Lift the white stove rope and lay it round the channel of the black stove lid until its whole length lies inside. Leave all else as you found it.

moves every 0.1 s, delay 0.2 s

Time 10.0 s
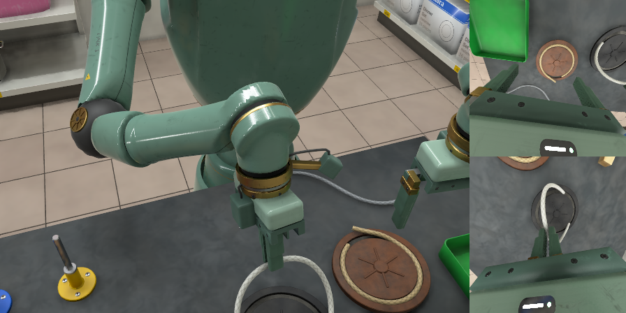C544 R512634334510597476538474411006e449609378 L570622345500600500402500481110e616571402

R498517501506500502500
R499517500506500503500
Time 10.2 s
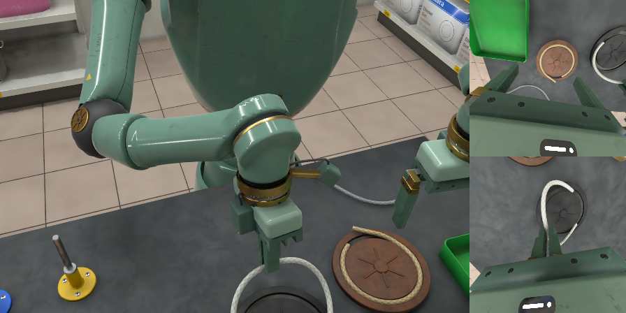C544 R512638335508598482539480410006e449610379 L570622345500600500402500481110e616571402

R500516498505500503500
R501516496505500502500
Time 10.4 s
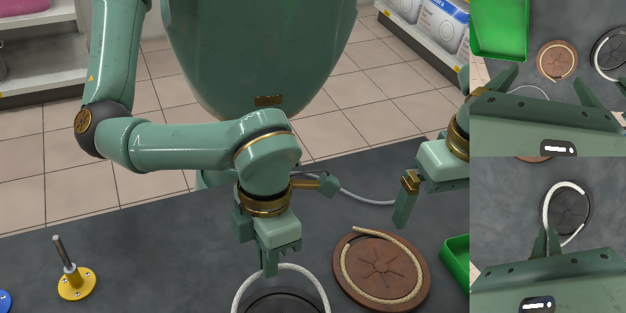C544 R511642335506599486539485409006e450610379 L570622345500600500402500481110e616571402

R501515494505500502500
R502514493504500502500
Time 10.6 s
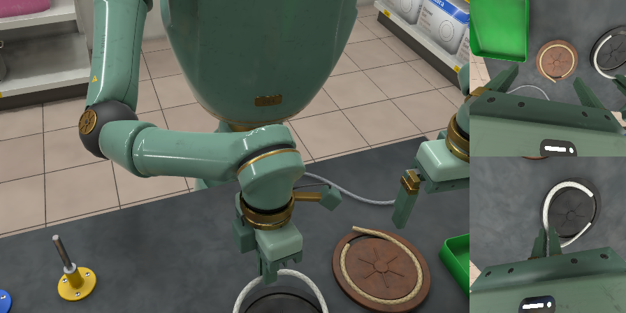C544 R511645335504599490539489409006e452610379 L570622345500600500402500481110e616571402

R502511493503500502500
R503510493503500501500
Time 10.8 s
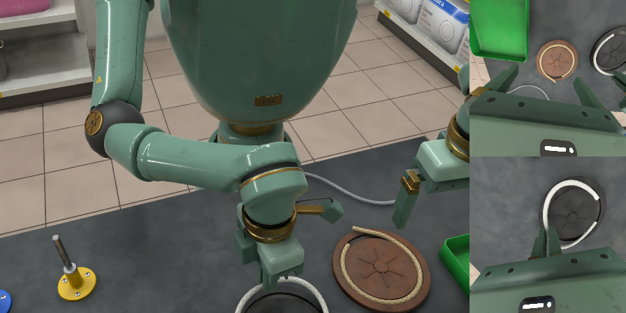C544 R512649334503600494539494408006e454611379 L570622345500600500402500481110e616571402

R502508494503500501500
R502506497
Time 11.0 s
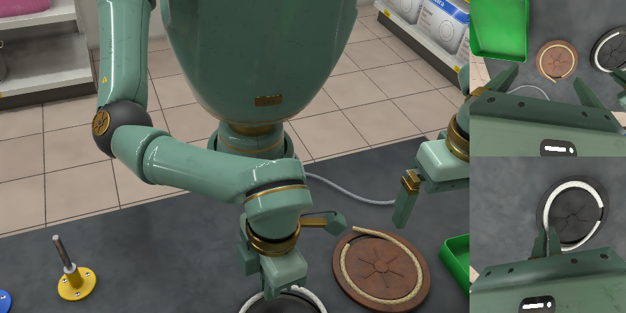C544 R512652332501600497540497408006e457610379 L570622345500600500402500481110e616571402

R500506501
R498507505
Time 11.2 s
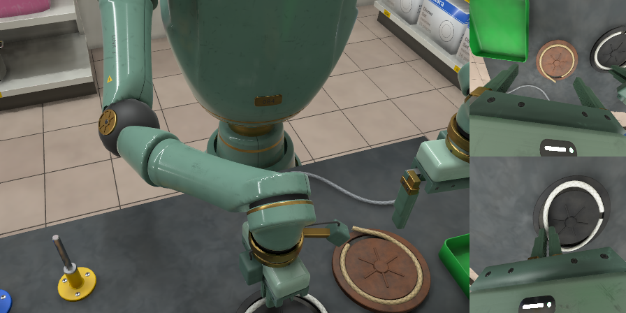C544 R513654331500600500540500408006e460609379 L570622345500600500402500481110e616571402

R497507507
R497506508
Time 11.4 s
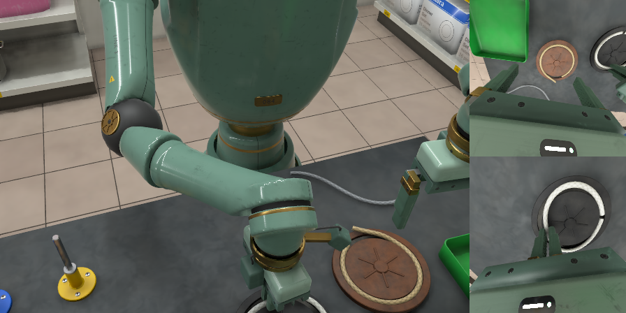C544 R513655330500600500540500408006e460610379 L570622345500600500402500481110e616571402

hold
hold
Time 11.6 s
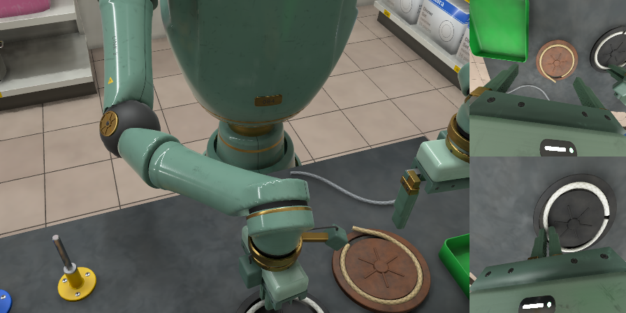C544 R512656332500600500540500408006e459611380 L570622345500600500402500481110e616571402

R500499501501500500500
hold
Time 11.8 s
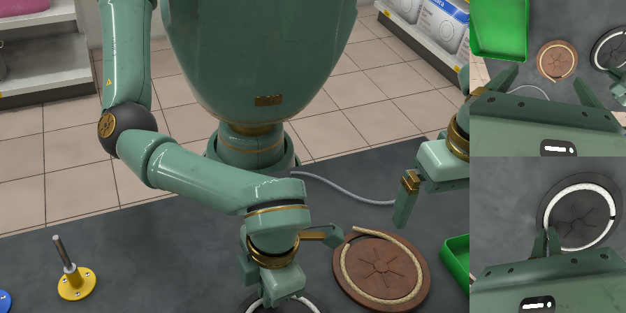C544 R512657333500600500540500408006e458612380 L570622345500600500402500481110e616571402

hold
R500500500500500500512
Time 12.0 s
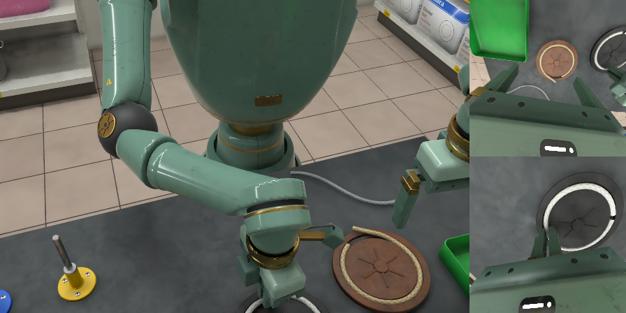C544 R512657333500600500540500408006e458612380 L570622345500600500402500481110e616571402

hold
hold
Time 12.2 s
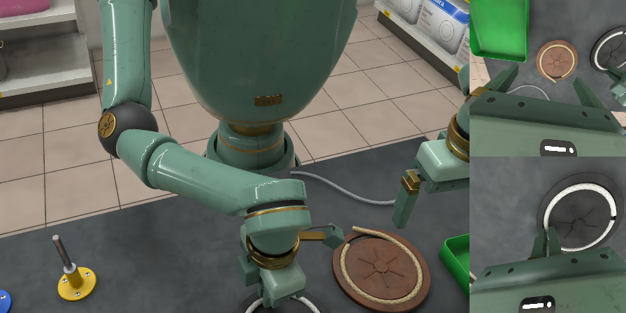C544 R512657333500600501540500408006e458612380 L570622345500600500402500481110e616571402

hold
R499498501
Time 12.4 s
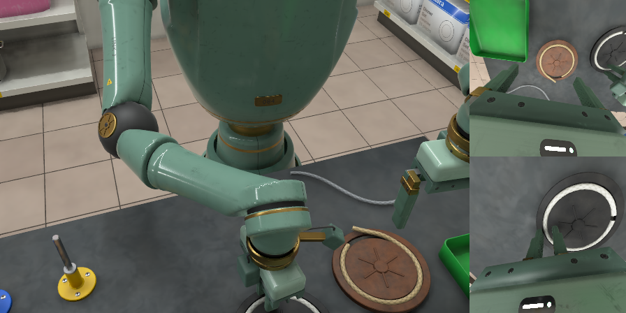C544 R512658333500600501540501408018e458612380 L570622345500600500402500481110e616571402

R499494502
R498490503
R498490504e498500501
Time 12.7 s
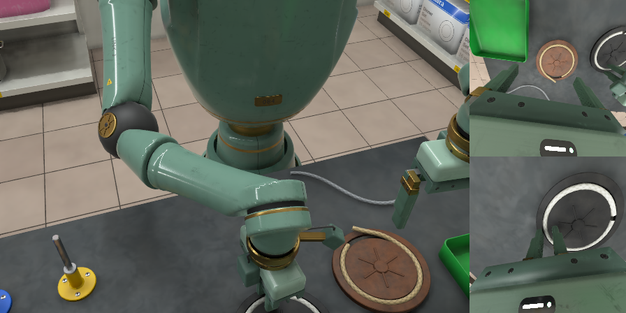C544 R512657333500600501540501408018e458612380 L570622345500600500402500481110e616571402

R499493504500500500481
hold
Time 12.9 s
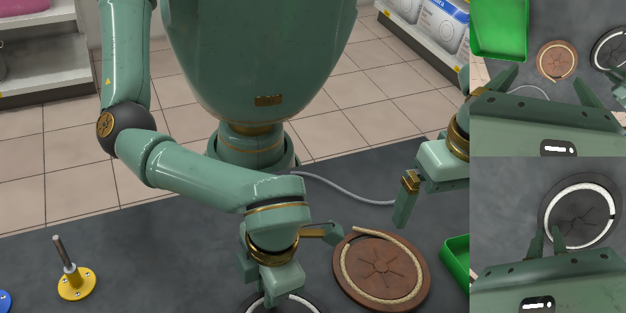C544 R511656334500600500540500408018e457611380 L570622345500600500402500481110e616571402

hold
R500502500
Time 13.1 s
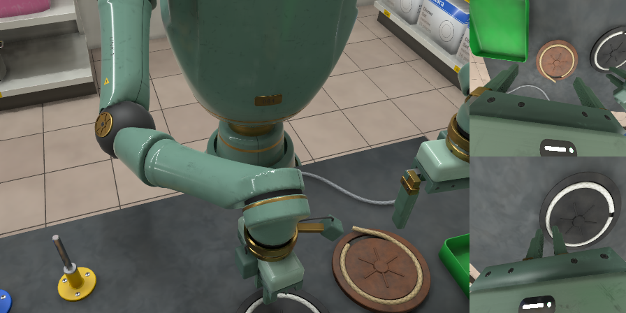C544 R511654334500600500540500408011e457612380 L570621345500600500402500481110e616571402

R500504500
R500506500
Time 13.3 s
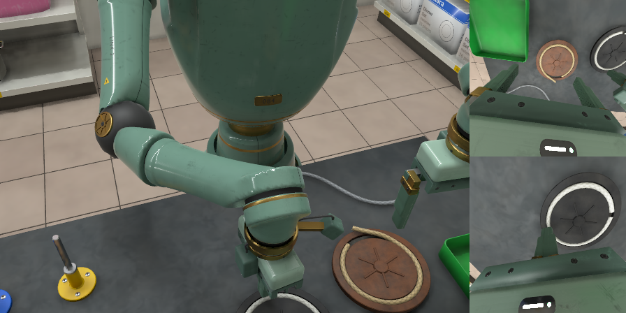C544 R511654334500600500539500408000e457612380 L570622345500600500402500481110e616571402

R500506499
R501506499
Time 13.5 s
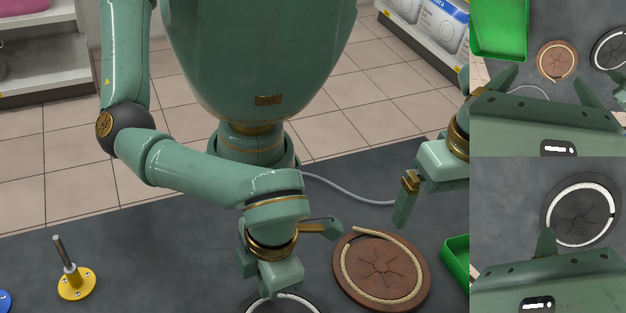C544 R511655334500600501540500408000e457612380 L570622345500600500402500481110e616571402

R501504499
R500502499
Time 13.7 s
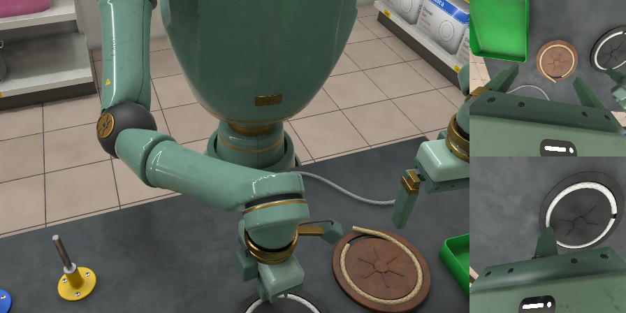C544 R511656334500600501540501408000e458612381 L570622345500600500402500481110e616571402

hold
hold
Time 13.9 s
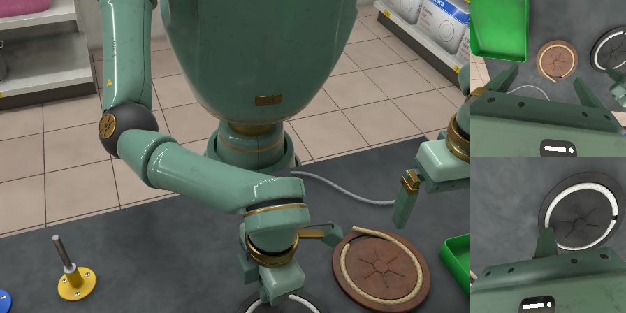C544 R511657334500600501540501408000e458613381 L570622345500600500402500481110e616571402

R500500501
hold
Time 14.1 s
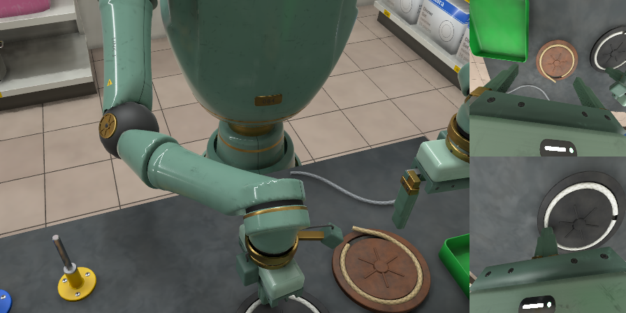C544 R511658333500600501540500408000e458613381 L570622345500600500402500481110e616571402

hold
R500493500
R500485500499500500528
R501474502
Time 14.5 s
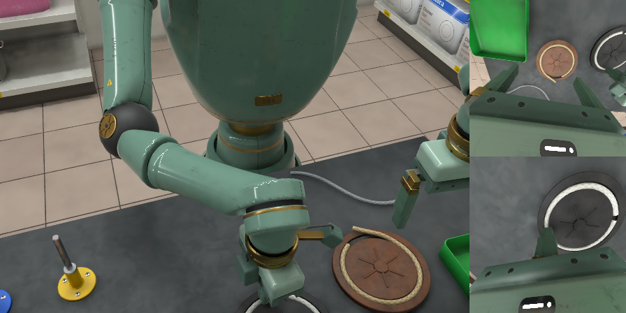C544 R511658334500600501540500408000e458613381 L570622345500600500402500481110e616571402

R503467505500500500540
R507461508501500500540
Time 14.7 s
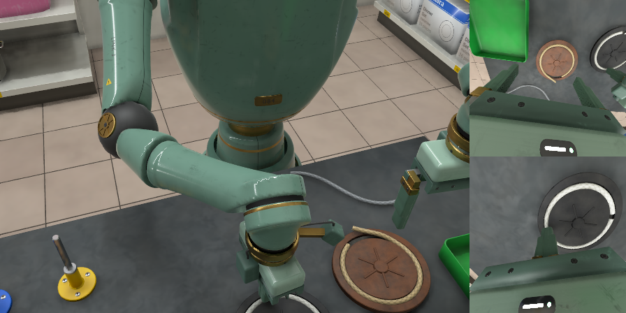C544 R511655333500600500540500408002e458612380 L570622345500600500402500481110e616571402

R510459511501500500540
R512460512500500500540e498469484
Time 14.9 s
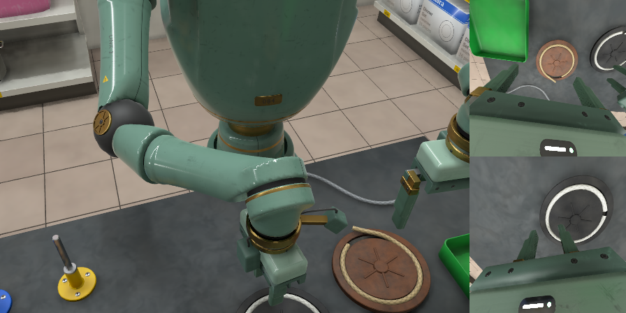C544 R512648334500600500539499408042e457609378 L570622345500600500402500481110e616571402

R511463512500500501528e498467485
R509471510
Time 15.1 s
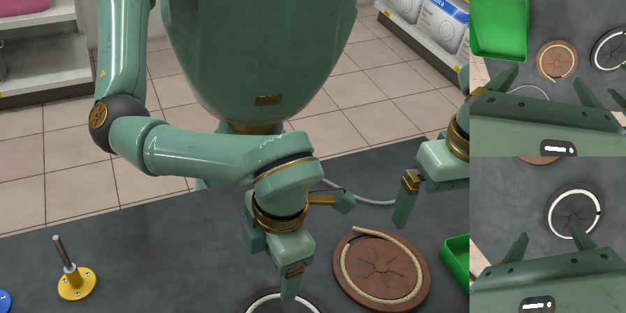C544 R514640336500600500539500408082e457604376 L570622345500600500402500481110e616571402

R506480507
R503489504
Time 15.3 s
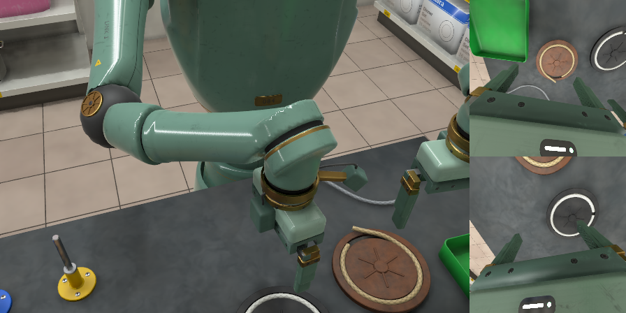C544 R516633339500600499539499408110e456598373 L570622345500600500402500481110e616571402

hold
hold
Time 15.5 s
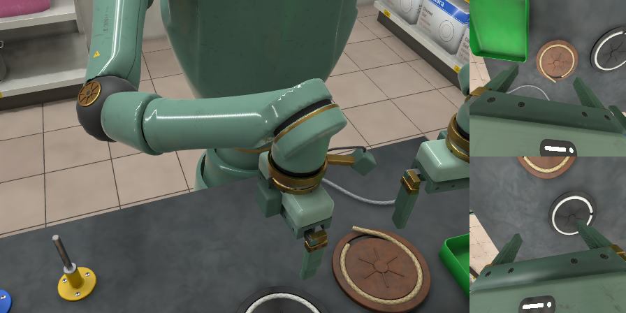C544 R518628340499600500539500408110e456594371 L570622345500600500402500481110e616571402

hold
hold
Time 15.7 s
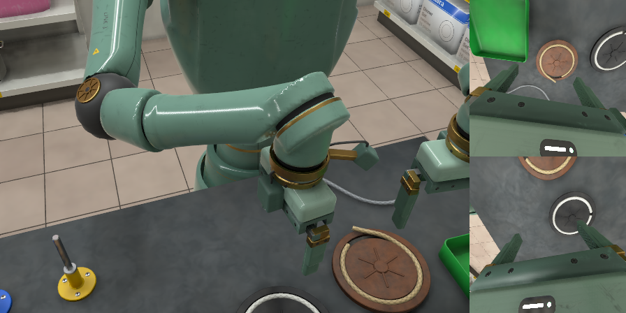C544 R518627341500600500540500408110e456593371 L570622345500600500402500482110e616571402

hold
hold
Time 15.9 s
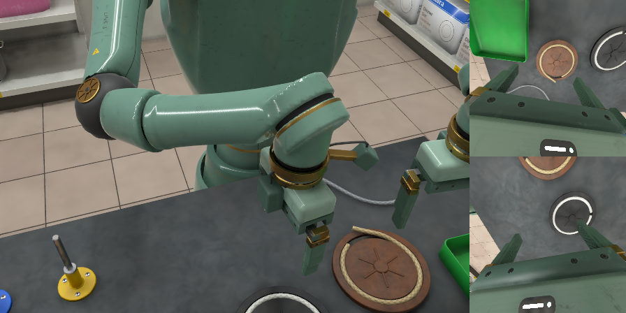C544 R518627340500600500539500408110e456593371 L570622345500600500402500482110e616571402

hold
hold
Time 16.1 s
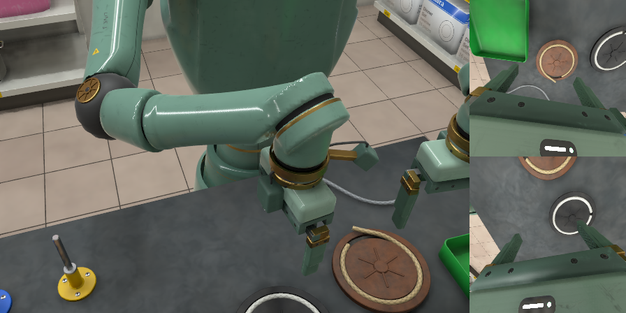C544 R518627340500600500539500408110e456593371 L570622345500600500402500482110e616571402

hold
hold
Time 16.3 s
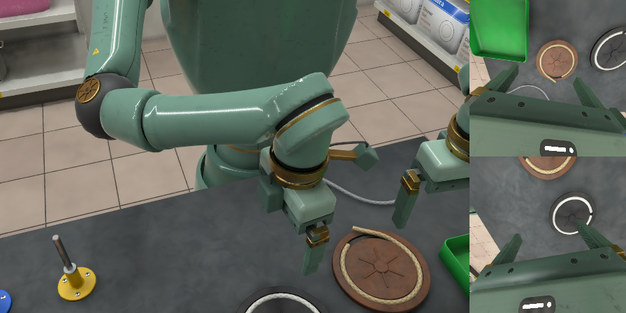C544 R518627340500600500539500408110e456593371 L570622345500600500402500481110e616571402

done
